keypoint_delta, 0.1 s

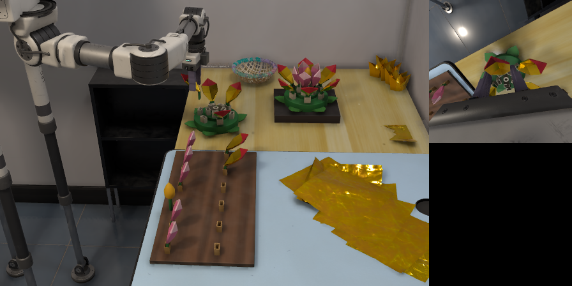R -86 810 1641, -3 100 -1, 30 2 96, 40. Base. Camera 942, -1 54 84, 100 3 0

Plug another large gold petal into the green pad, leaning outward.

R501524501501500502499500493 B500500500
